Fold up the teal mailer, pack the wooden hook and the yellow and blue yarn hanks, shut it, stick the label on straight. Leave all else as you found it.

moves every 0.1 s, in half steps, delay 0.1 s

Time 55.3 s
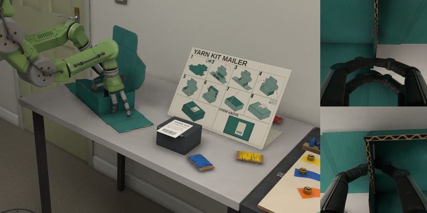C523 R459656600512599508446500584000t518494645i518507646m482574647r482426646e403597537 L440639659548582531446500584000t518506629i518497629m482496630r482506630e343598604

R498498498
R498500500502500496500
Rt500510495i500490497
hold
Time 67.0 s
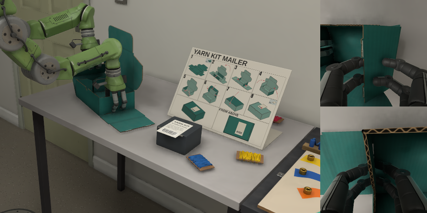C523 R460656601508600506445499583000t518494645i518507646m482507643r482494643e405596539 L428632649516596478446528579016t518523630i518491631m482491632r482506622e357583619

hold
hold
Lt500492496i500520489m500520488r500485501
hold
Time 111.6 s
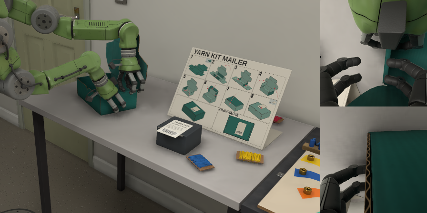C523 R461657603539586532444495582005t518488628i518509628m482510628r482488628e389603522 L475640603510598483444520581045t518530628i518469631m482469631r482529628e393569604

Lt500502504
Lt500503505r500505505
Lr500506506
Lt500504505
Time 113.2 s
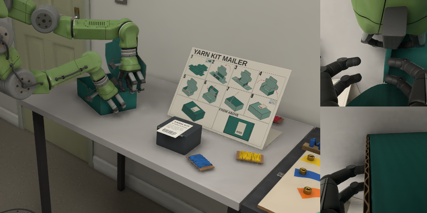C523 R460658603537588531444494582014t518484629i518514629m482514629r482484628e390603523 L475639603510598484444519581047t518532631i518469631m482469631r482531631e393568603

Rt500497501i500505501m500505501r500496502
Rm500503501r500499501 Lr500509504
hold
Ri500501501
L496528502r500510504
L496516502t500502503
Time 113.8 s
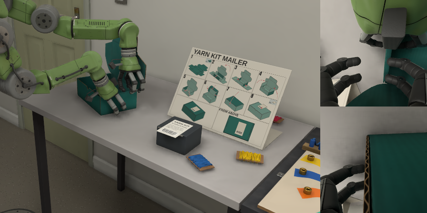C523 R460658603536588531444494582025t518479630i518520630m482521630r482479630e390603523 L475639603510598484445519581047t518532631i518469631m482469631r482531631e393568603

L496500504
L492472510t500502502r500509503
L486442518498502500500t500501500
L465434537502502502500t500499498r500496498
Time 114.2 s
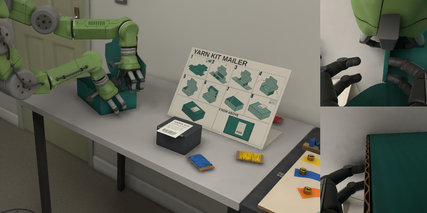C523 R460658603536588531444494583026t518479630i518521631m482521630r482479630e390603523 L474637603510598483445519581049t518533634i518469631m482469631r482538634e392570604

R498532496 L438454560504502506500t500498497r500492497
R500524496 L420476574506500506500r500493497
R500512498502502494500e490506486 L416486580508500508500r500496498e441516520
R502496498e492504490 L412490582508500508500
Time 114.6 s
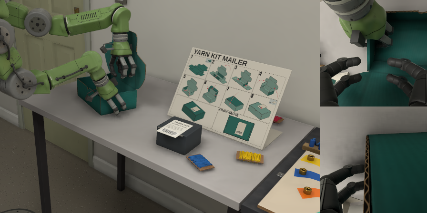C523 R460658603536588531444494582026t518479630i518521631m482521630r482479630e390603523 L465627612508599485445517582047t518532631i518469631m482469631r482534632e383574607

R502480500502502494500e494500494 L410490582508500508500
R500456500498502502500e506490510 L406488581510500508500e468506511
R498436500488500510500e506494510 L404488579510500508500e448504515
R500422498480500517500 L404490579508500508500
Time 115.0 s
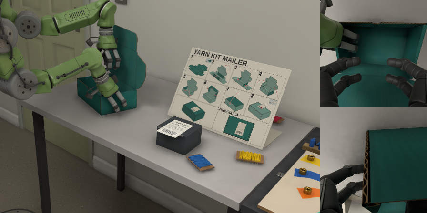C523 R461653603536588529445495583026t518479630i518521631m482521630r482479630e390603523 L445624632504600492444509583047t518532631i518469631m482469631r482532631e371576611

R500420494475500523500 L402494579508502508500
R504424484475500529500 L404494579506502506500
R505434468477500531500 L402498577506500506500
R507446454479500531500 L402498575
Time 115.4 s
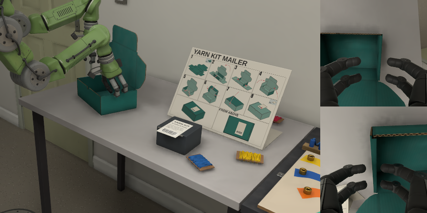C523 R461638601523596515445500583026t518479630i518521631m482521630r482479630e399599534 L425622648500600497445503583047t518532631i518469631m482469631r482532631e359577613

R509456446481500529500 L400500573
R507468452485500522500 L398502571
R503478466488500516500 L396502569502500502500
R502488482 L396502569
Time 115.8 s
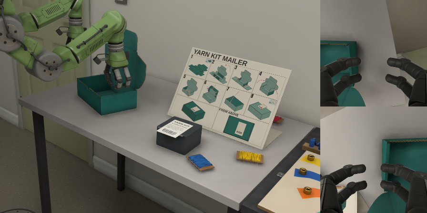C523 R462628591504600503445500583026t518479630i518521631m482521630r482479630e408592538 L404622664499600498445501583047t518532631i518469631m482469631r482532631e349577615

L398504571
Re502500502 L402504569e474490515
L410502562
L429502546
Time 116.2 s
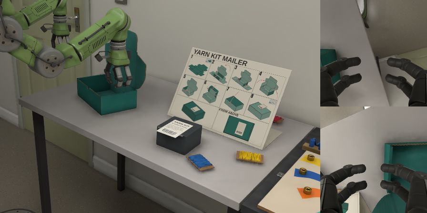C523 R462627588500600500445500583026t518479630i518521631m482521630r482479630e409590538 L383623679499600499445501583047t518532631i518469631m482469631r482532631e341577617

L453502529
L476500513502500502500
L492498504
hold
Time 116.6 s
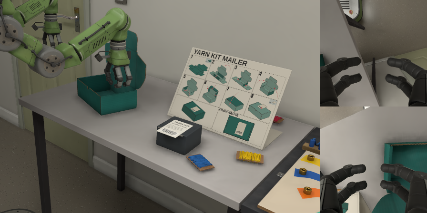C523 R462627589500600500445500583026t518479630i518521631m482521630r482479630e409590538 L373624687499600499445500583047t518532631i518469631m482469631r482532631e339576620

hold
hold
hold
L498498496
L496496494
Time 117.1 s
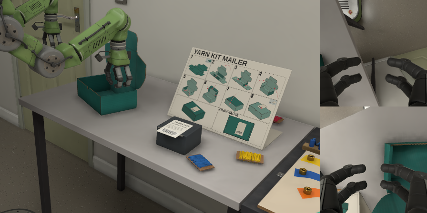C523 R462627589500600500445500583026t518479630i518521631m482521630r482479630e409590538 L373624687498600499445500583047t518532631i518469631m482469631r482532631e339576620

L496494494
hold
hold
hold
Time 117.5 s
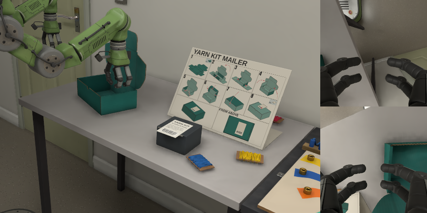C523 R462627589500600500445500583026t518479630i518521631m482521630r482479630e409590538 L372623686498600499445500583047t518532631i518469631m482469631r482532631e338575619

Lt500501502i500498502m500498502r500501502
Lt500508509i500489510m500489510r500510510
Lt500523515i500474516m500474516r500526516
Lt500532513i500469513m500469513r500531513
Lt500528507i500474506m500474506r500526506
Lt500519501i500484501m500484501r500516501
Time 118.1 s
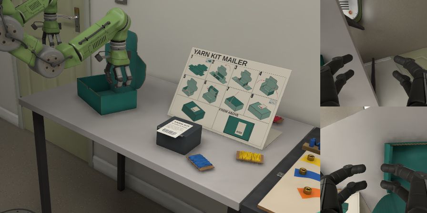C523 R462627589500600500445500583026t518479630i518521631m482521630r482479630e409590538 L372623686498600499445500583095t518554646i518444646m482444646r482556646e339575619

Lt500510499i500491499m500491499r500509499
hold
Lm500498500
Rt500498503i500502502m500502503r500498503 Li500499500r500501500
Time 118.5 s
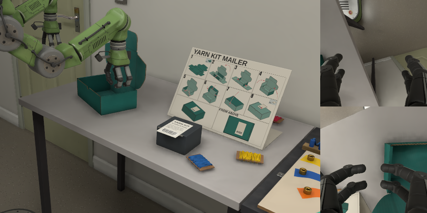C523 R462627589500600500445500583026t518479630i518521631m482521630r482479630e409590538 L372623686498600499445500583126t518574647i518427647m482427646r482573647e339576619

Rt500487511i500513511m500513511r500487511
Rt500471516i500532517m500532517r500468517
Rt500456513i500541514m500540514r500460514
Rt500464505i500535505m500535505r500466505
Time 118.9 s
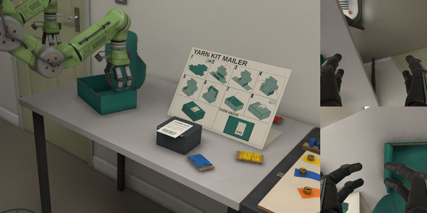C523 R462627589500600500445500583054t518465642i518535642m482535642r482465642e409590538 L372623686498600499445500583126t518574647i518426646m482426647r482574646e339576619

Rt500478499i500523499m500523499r500478499
Rt500491498m500512498r500488498
hold
hold
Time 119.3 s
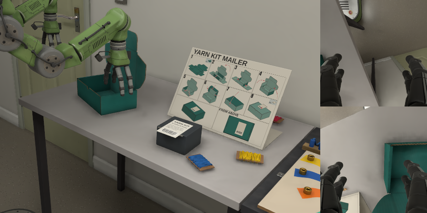C523 R462627589500600500445500583126t518429647i518571648m482570647r482430647e409590538 L372623686498600499445500583126t518574647i518426647m482426647r482574647e339576619

hold
R500500492500490500500t500510500i500495500m500495500r500506500 Lt500494500i500506500m500506500r500494500
R502500484500476500500t500513500i500489500m500489500r500512500 Lt500488500i500511500m500511500r500489500
R505502474500458500500t500512500i500489500m500489500r500512500 Lt500488500i500512500m500511500r500488500
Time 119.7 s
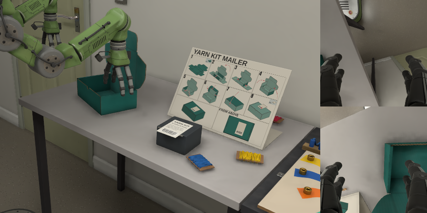C523 R462627588500600500444500583126t518427646i518573647m482574647r482426647e409590538 L372623686498600499445500583126t518574647i518426647m482426647r482574647e339576619

R507502466500444500500t500508500i500490499m500490499r500511499 Lt500491500i500511500m500510500r500489500
R507504460500438500500t500505500i500490499m500489499r500511500 Lt500494500i500511500m500511500r500489500
R507504460500436500500t500504500i500490500m500489500r500512500 Lt500495500i500511500m500511500r500489500
R507504460500436500500t500505500i500488500m500488500r500512500 Lt500495500i500511500m500510500r500489500
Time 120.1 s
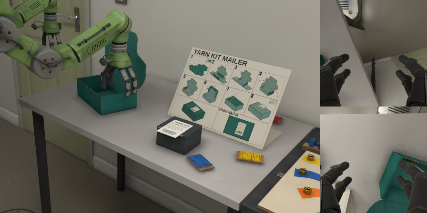C523 R464628583500600500420500560101t518442647i518559647m482559647r482442647e408589535 L372623686498600499445500583103t518560647i518441647m482440647r482559647e339576619

R507504462500434500500t500506500i500488500m500487500r500512500 Lt500493500i500511500m500511500r500489500
R507504462500434500500t500507500i500489500m500488500r500512500 Lt500492500i500511500m500511500r500489500
R507504462500436500500t500508500i500488500m500488500r500512500 Lt500492500i500512500m500511500r500488500
R509502460500438500500t500509500i500488500m500488500r500512500 Lt500492500i500512500m500511500r500488500
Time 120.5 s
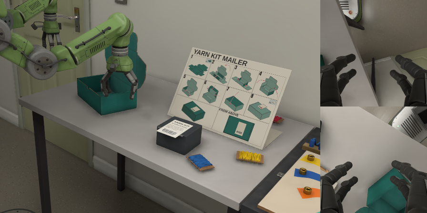C523 R466629574500600500401500511078t518450647i518544647m482542647r482458647e406588530 L372623686498600499445500583078t518551647i518456647m482455647r482544647e339576619

R507502462500438500500t500509500i500488500m500488500r500512500 Lt500491500i500512500m500512500r500488500
R505502470500452498500t500509500i500488500m500489500r500510500 Lt500491500i500505500m500506500r500495500
R503502480498468498500t500511500i500495500m500495500r500505500 Lt500490500i500505500m500506500r500495500
R502502490498484500500t500512500i500495500m500496500r500504500e498488496 Lt500488500e500502502
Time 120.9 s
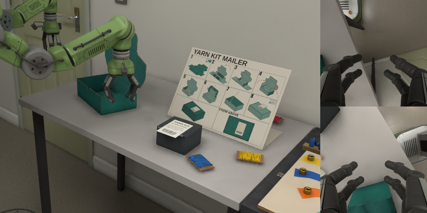C523 R467630567500600501405500469053t518461647i518530647m482529647r482472647e404587527 L372623686498600499445500583055t518540647i518469647m482468647r482531647e339576619

R500500496500494500500t500508500i500499500m500499500r500501500 Lt500495499i500511498m500511498r500489498
Rt500505498i500488497m500488497r500511497 Li500501500m500502500r500499500
Rt500502500i500499500m500499500r500501500 Lt500496499i500503499m500504499r500497499
Rt500504499i500495499m500496499r500504499 Lt500497500i500496500m500497500r500504500 B500499500
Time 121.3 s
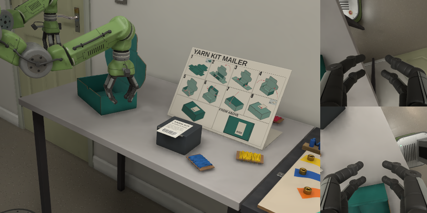C523 R468630566500600500407500462036t518472646i518524646m482523646r482477646e404586526 L372623686498600499445500583039t518531646i518476646m482475646r482524646e339576619

Rt500500501i500504501m500504501r500496501 Li500497500 B504495502
Rt500502501m500503501 B511486507
B520475513
Rt500501500 B527465517
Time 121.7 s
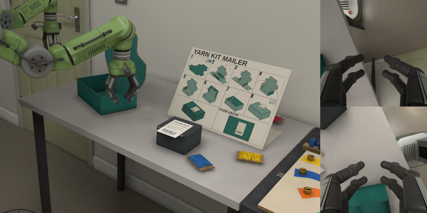C523 R469629566501600500408500462033t518474647i518523646m482523646r482477646e407586526 L373623686499600499444500583040t518528646i518472646m482473646r482528646e341576618

B534458520
B538452523
B540449525
B540449525
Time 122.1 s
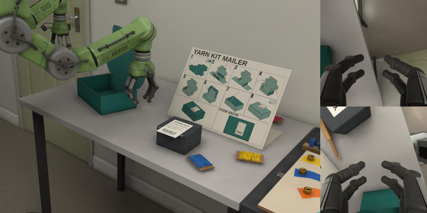C523 R490630567500600500410500457033t518475647i518524646m482524647r482476646e428586524 L386623681498600499439499580040t518528646i518472646m482472646r482528646e357576612

B539452524
B536456522
B531461519
B524469516
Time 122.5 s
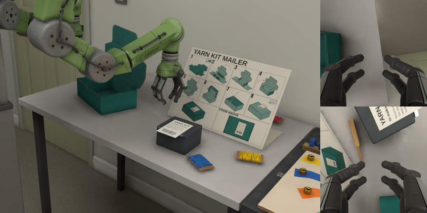C523 R513630571500600500413500450033t518475647i518524646m482524647r482476646e455586524 L402623677498600499434499575040t518528646i518472646m482472646r482528646e378576607

B517478511
L492500498 B509489506
hold
hold
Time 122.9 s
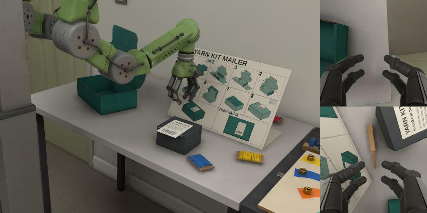C523 R525630573499600500415500447033t518475647i518524646m482524647r482476646e467586524 L410623676498600499431499573040t518528646i518472646m482472646r482528646e388576604

hold
hold
hold
hold
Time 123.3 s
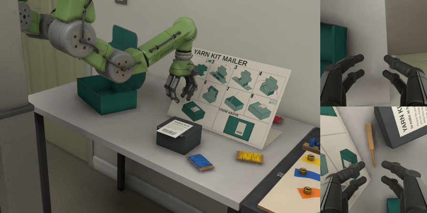C523 R523629574500600500415500447033t518475647i518524646m482524647r482476646e467586524 L408623676499600499431500573040t518528646i518472646m482472646r482528646e387576604

hold
hold
hold
hold
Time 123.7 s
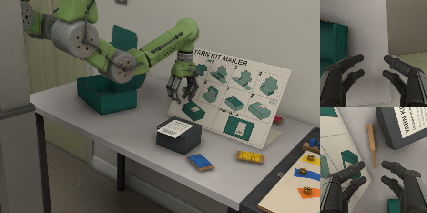C523 R524630574500600500415500447033t518475647i518524646m482524647r482476646e467586524 L410623676498600499431499573040t518528646i518472646m482472646r482528646e387576604

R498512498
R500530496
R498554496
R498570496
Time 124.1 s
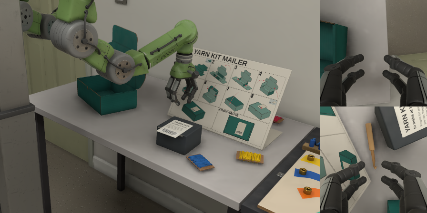C523 R524633573500600500415500447033t518475647i518524646m482524647r482476646e467587524 L409623676499600499431500573040t518528646i518472646m482472646r482528646e387576604

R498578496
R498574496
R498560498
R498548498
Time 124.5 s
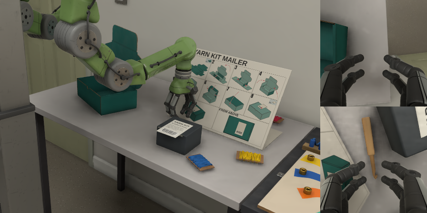C523 R523649573500600500415499447033t518475647i518524646m482524647r482476646e466592523 L409623676498600499431500573040t518528646i518472646m482472646r482528646e387576604

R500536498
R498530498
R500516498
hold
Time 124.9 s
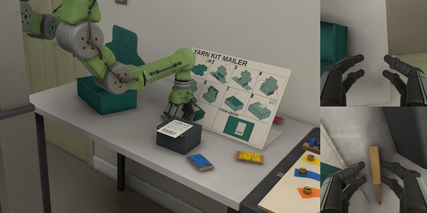C523 R523657573500600500415500447033t518475647i518524646m482524646r482476646e465595522 L409623676498600499431500573040t518528646i518472646m482472646r482528646e387576604

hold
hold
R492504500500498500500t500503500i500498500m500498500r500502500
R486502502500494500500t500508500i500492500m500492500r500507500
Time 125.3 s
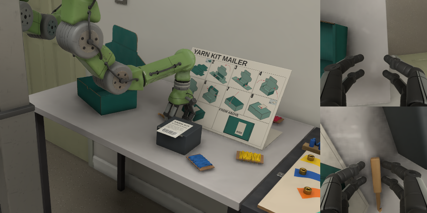C523 R523657573500600500415500447033t518475646i518524646m482524646r482476646e465595522 L409623676499600499431500573040t518528646i518472646m482472646r482528646e387576604

R484502502t500512500i500489500m500489500r500511500
R486504500500496500500t500511500i500489500m500489500r500511500
Rt500503499i500495499m500495499r500505499
R494502496t500507496i500489495m500490495r500510495
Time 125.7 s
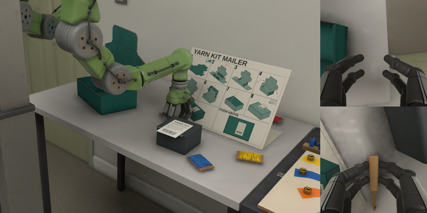C523 R521657574500600500417501445016t518485647i518517647m482516647r482484647e464595522 L409623676498600499431500573040t518528646i518472646m482472646r482528646e387576604

R496494496t500512494i500482492m500483492r500518492
R498482496t500513494r500518492
R500466498
R500454498
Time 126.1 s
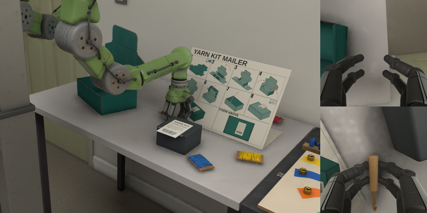C523 R521656574500600500417500444014t518485646i518515646m482515646r482485646e464595522 L409623676498600499431500573040t518528646i518472646m482472646r482528646e387576604

R498438498
R498424498
R500420500
R500428500
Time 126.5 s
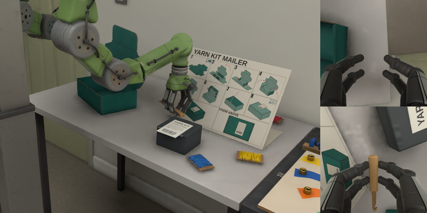C523 R520643574500600500417501444014t518485646i518515646m482515646r482485646e464592522 L409623676498600499431500573040t518528646i518472646m482472646r482528646e387576604

R500444500
R500466498
R500484498
hold
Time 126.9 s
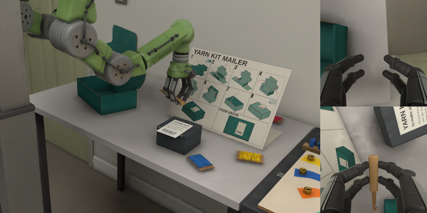C523 R521631574500600500417500444014t518485646i518515646m482515646r482485646e465588523 L409623676498600499431500573040t518528646i518472646m482472646r482528646e387576604

hold
hold
R484498496
R464498497498500502500
R434498496496500504500
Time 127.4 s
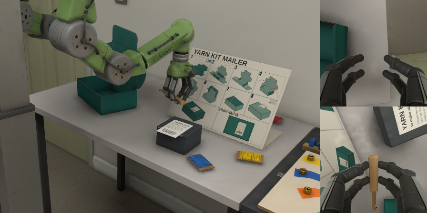C523 R520631574500600500417500444014t518485646i518515646m482515646r482485646e465587523 L409623676498600499431500573040t518528646i518472646m482472646r482528646e387576604

R410498496496500506500
R394496499496500508500
R388496501494500508500
R386498513494500508500
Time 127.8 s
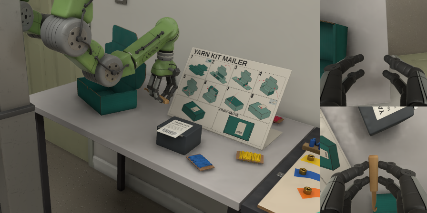C523 R505631574497600498417496444014t518485646i518515646m482515646r482485646e457587518 L409623676498600499431500573040t518528646i518472646m482472646r482528646e387576604

R389498525496500510500
R397498543496500510500
R401500557496500508500
R410500570496500506500
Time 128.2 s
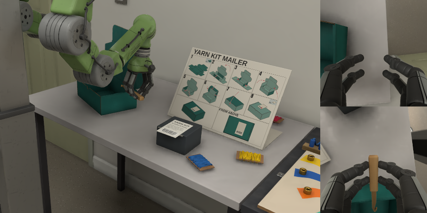C523 R479630579492599494418489444014t518485646i518515646m482515646r482485646e453587515 L409623676498600499431500573040t518528646i518472646m482472646r482528646e387576604

R416498580498500506500
R422498586498500506500
R424498586498500506500
R424500588498500506500
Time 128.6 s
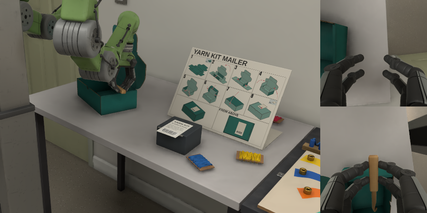C523 R462630595488599490418485445014t518485646i518515646m482515646r482485646e453587528 L409623676498600499431500573040t518528646i518472646m482472646r482528646e388576604

R428506584500502506500
R444530566
R465558541502500504500
R484578518
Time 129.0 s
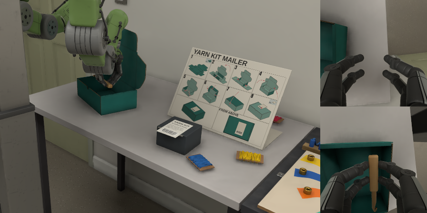C523 R447633612485598489418482445014t518485646i518515646m482515646r482485646e452588544 L409623676498600499431500573040t518528646i518472646m482472646r482528646e387576604

R496584506
R500572498
R500554498
R500542498
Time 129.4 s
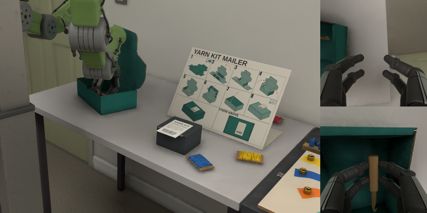C523 R445648615484598488419480445014t518485646i518515646m482515646r482485646e451593545 L409623676498600499431500573040t518528646i518472646m482472646r482528646e387576604

R500532498
R502516498
Rt500511496i500483492
hold
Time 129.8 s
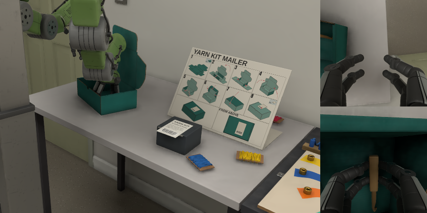C523 R445656615484598489419481445014t519486645i518516646m482515646r482485645e451594544 L409623676499600499431500573040t518528646i518472646m482472646r482528646e387576604

hold
R500498496t500505498i500491497m500491497r500509497
R500492496t500500499i500500501m500499500r500501500
R500482498500500500500t500499500i500501500m500501500r500499500
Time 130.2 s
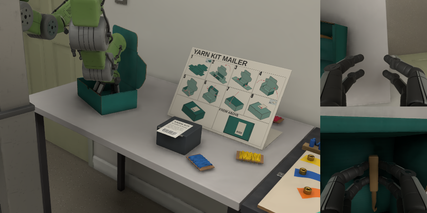C523 R445656615484598489419481445015t518485646i518516646m482515646r482484646e451594544 L409623676498600499431500573040t518528646i518472646m482472646r482528646e387576604

R502468500502502498500t500499500i500502500m500501500r500499500
R506444504504504494500t500499500i500502500m500502500r500498500
R512420504506508490500t500498500i500502500m500502500r500498500
R518406500506514488500t500491500i500508500m500509500r500491500
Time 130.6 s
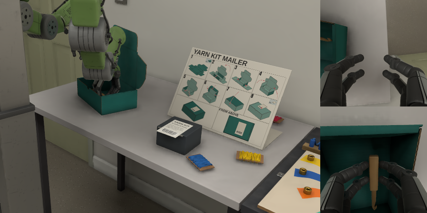C523 R446647616487599492417485446019t518483646i518518646m482518646r482482646e451593544 L409623676498600499431500573040t518528646i518472646m482472646r482528646e387576604

R524406485506524486500t500485501i500514500m500514500r500486500
R537436453504542488500t500482500i500518500m500518500r500482500
R548472419502560490500t500482500i500519500m500519500r500481500
R559494402500568492500t500482500i500519500m500519500r500481500
